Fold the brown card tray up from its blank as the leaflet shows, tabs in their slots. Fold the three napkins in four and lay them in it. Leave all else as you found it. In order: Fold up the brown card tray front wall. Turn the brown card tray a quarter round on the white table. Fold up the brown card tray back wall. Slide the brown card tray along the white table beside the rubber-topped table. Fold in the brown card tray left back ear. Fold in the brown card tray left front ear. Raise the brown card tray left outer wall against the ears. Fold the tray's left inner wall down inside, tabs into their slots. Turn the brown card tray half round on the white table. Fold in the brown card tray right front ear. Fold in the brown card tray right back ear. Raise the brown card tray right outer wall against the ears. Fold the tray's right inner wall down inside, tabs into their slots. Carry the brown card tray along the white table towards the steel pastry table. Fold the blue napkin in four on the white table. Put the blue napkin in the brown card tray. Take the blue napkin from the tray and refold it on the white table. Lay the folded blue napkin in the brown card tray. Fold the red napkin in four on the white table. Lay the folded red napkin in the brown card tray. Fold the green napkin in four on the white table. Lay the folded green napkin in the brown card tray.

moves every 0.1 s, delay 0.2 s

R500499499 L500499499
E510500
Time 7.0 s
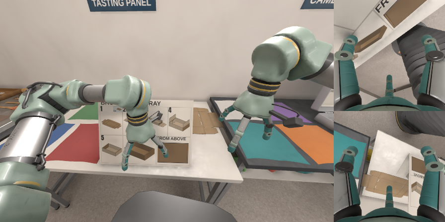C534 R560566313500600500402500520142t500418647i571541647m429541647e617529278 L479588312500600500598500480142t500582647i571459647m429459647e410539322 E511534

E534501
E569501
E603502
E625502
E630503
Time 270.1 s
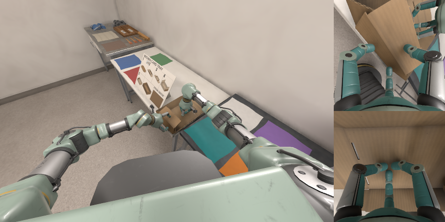C552 R534669377500600501401500490011t500487641i512506642m488506642e566604314 L498658350553574541559433545073t500544646i539477647m461477647e409602289 E490552

L498493499504500495500t500502500
L500492500503500496500t500503500
L501494501502500498500
hold
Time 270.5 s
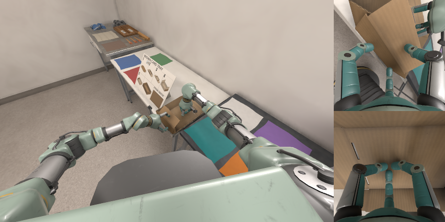C552 R534669377500600501401500490011t500487641i512506642m488506642e566604314 L497656350558568545554427542078t500546646i541476647m459476647e405604285 E490552

L501499500
Lt500501501
hold
hold
L501502499500500499500t500504500i502499500m498499500
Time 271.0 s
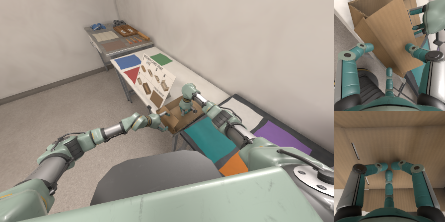C552 R534669377500600501401500490011t500487641i512506642m488506642e566604314 L497654350560566546552425540080t500548647i541476647m459476647e405604284 E490552

L501504499501499498500t500506500i504498500m496498500
L501506499t500507500i504497500
L501506499t500507500i504498500m496498500
L501506500t500507499i504498500m496498500
L500506500t500507499i504497500m495497500
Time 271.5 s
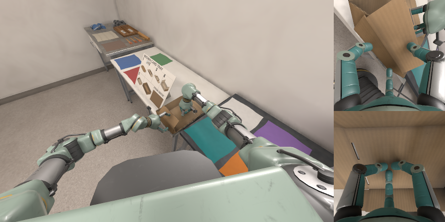C552 R534669377500600501401500490011t500487641i512506642m488506642e566604314 L497655349560565547551424540087t500553647i544475647m456475647e405606283 E490552

L500506500500500501500t500506499i504498500
L500506500499500502500t500506500i504498500m496498500
L501507500498500503500t500505500i504498500m497498500
L501507501498500503500t500504500m497498500
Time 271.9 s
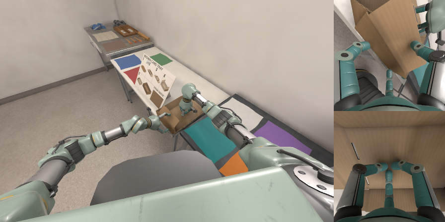C552 R534669377500600501401500490011t500487641i512506642m488506642e566604314 L497657349560564547550423540099t500560646i549472647m451472647e405607282 E490552

L501508500498500503500t500504500i504498500m496498500
L500507500498500503500t500502500m497498500
L500506499497500503500t500500501
L500505499497500503500t500497501
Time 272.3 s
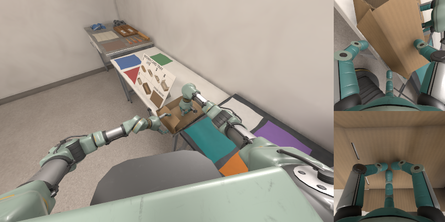C552 R534669377500600501401500490011t500487641i512506642m488506642e566604314 L496660349559566546552425541109t500567646i553470647m447470647e406607282 E490552

L499504499t500494501
L498504498t500492501
L497503497t500491501
L497503497t500490501
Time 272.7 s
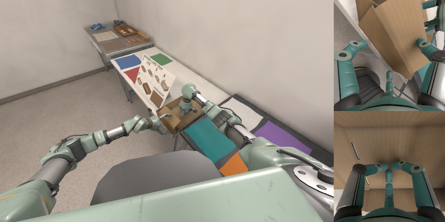C552 R534670377500600501401500490011t500487641i512506642m488506642e566604314 L496661349557569545554427542114t500571646i554469647m446469647e406607283 E490552

Lt500490501
Lt500490501
L500502499
Lt500491501
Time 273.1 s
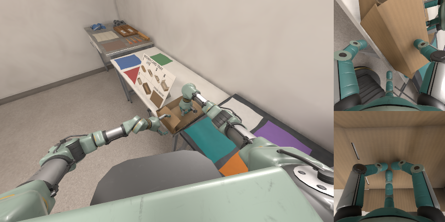C552 R534669377500600501401500490011t500487641i512506642m488506642e566604314 L495661348557569545554428543112t500567646i554469647m446469647e405607283 E490552

Lt500491501
hold
L500504499
L499507499498501502500t500492501
L499509498
L498508498498501503500
L498508498497500503500t500491501
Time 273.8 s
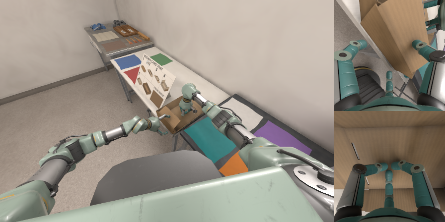C552 R534670377500600501401500490011t500487641i512506642m488506642e566604314 L495661348557569545554427542110t500563647i554469647m446469647e405607283 E490552

L497507497497500504500
L497507496496500504500t500489501
L496506496496500504500t500488501
L496506495496500504500t500487501
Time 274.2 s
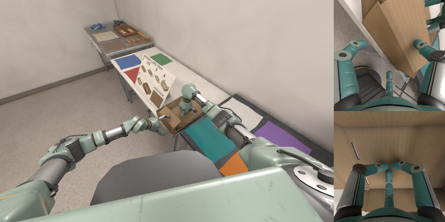C552 R534670377500600501401500490011t500487641i512506642m488506642e566604314 L495662348557570543556429543111t500566646i554469647m446469647e405606283 E490552

L495506495t500486501
hold
Lt500485501
hold
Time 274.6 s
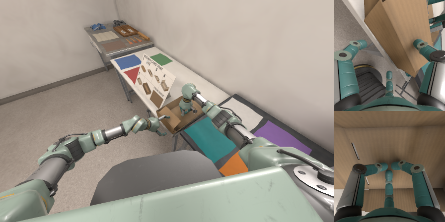C552 R534670377500600501401500490011t500487641i512506642m488506642e566604314 L493663347555572542557431544111t500566646i554469647m446469647e405605284 E490552

Lt500485500
Lt500484500
hold
L499505498498499502500
L498501498
L496495496498498502500
L493488494499499501500t500487501
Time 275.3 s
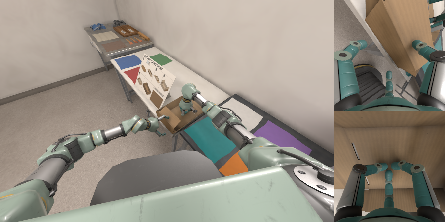C552 R534670377500600501401500490011t500487641i512506642m488506642e566604314 L493663347555572542557431544109t500563646i554469647m446469647e404605283 E490552

L489483491500499500500t500491501e483490497
L484482486t500496501
L479484483t500501501
L479488483t500505500
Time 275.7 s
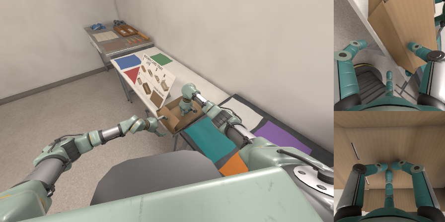C552 R534669377500600501401500490011t500487641i512506642m488506642e566604314 L491660345554572542557431545102t500552647i554469647m446469647e401604282 E490552

L481493484t500507500
L484497486t500508499
L485499487t500508499
L490499491
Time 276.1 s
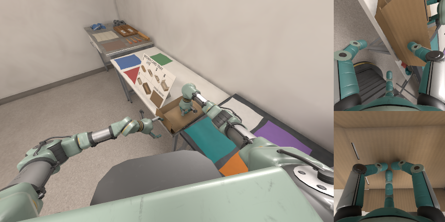C552 R534669377500600501401500490011t500487641i512506642m488506642e566604314 L484655339554572543557431545104t500555648i554469647m446469647e393601278 E490552

hold
hold
Lt500501500
hold
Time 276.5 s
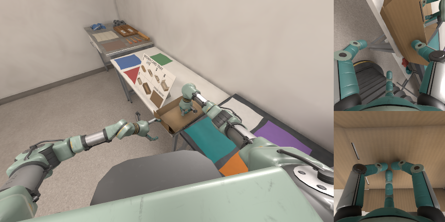C552 R534669377500600501401500490011t500487641i512506642m488506642e566604314 L480655336554572543557431545109t500562647i554469647m446469647e389600275 E490552

hold
R501491499i507505505m493505505
R500483498t500488506i509506505m491506505
R499475502502500502500t500480505i517510505m484511505
R497472505506500505500t500482501i516509501m484510501
R496472508509500507500i512507500
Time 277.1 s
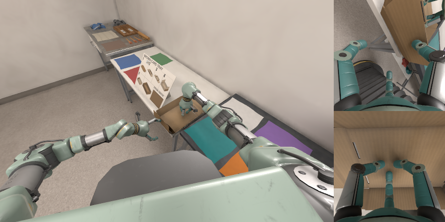C552 R534668376500600500401500490023t500480645i517510645m483509645e567603314 L480655336554572542557431545109t500563647i554469647m446469647e389600274 E490552

R495474510510500508500
R493478513510500508500
R493483516510500507500
R490488518510500507500 L500500500
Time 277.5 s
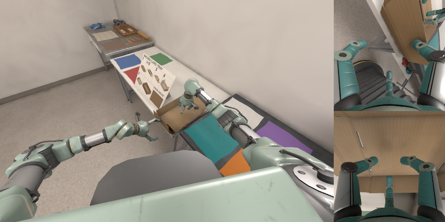C552 R532658379493599509401494489059t500462646i532518646m468519646e571603312 L480655335554572542557431545109t500563647i554469647m446469647e389600273 E490552

R489493520510500507500
R486497521510500508500
R486501522510500508500
R486505521510500508500
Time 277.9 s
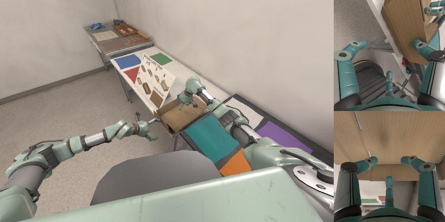C552 R529655386485597520402487488060t500462646i533519646m467519646e573602312 L480655335554573542557431545109t500563647i554469647m446469647e389600273 E490552

R488509519510500507500
R491514514508500505500
R494518509
R497522504
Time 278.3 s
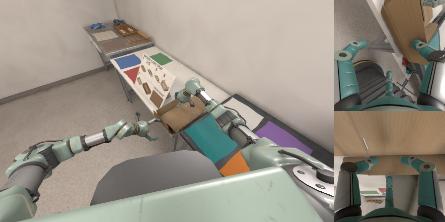C552 R524657393477592531403480487060t500462646i533519646m467519646e570603312 L480655335554573542557431545109t500563647i554469647m446469647e389600273 E490552

R499525500
R500519498
hold
hold
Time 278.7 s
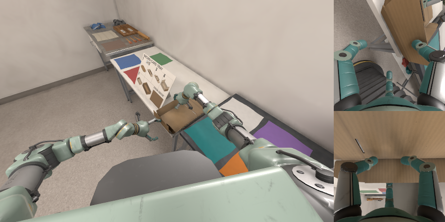C552 R523665395475591533403479486060t500462646i533519646m466519646e567605311 L480655335554573542557431545109t500563647i554469647m446469647e389600273 E490552

hold
R502499497498500499500t500503500i497498500m503498500
R503499495497500498500t500504500i496498500m504498500
R504498493496500498500m504498500
R505497492496500497500t500505499i493496498m508496498
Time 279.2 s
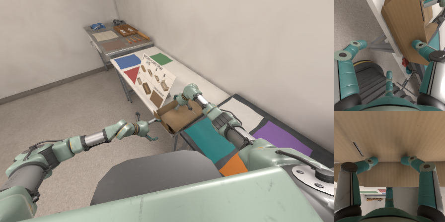C552 R523666396476591533403479486059t500463646i532519646m467519646e566606311 L480655335554573542557431545109t500563647i554469647m446469647e389600273 E490552

R505495492496500497500t500516495i479488492m521488492 L501498497
R505495492496500497500t500525490i470482484m531482484 L503498496500501500500
R505495492496500497500t500496502i506503502m495503502 L503498495
R505496492496500497500t500486505m483510507 L504498495
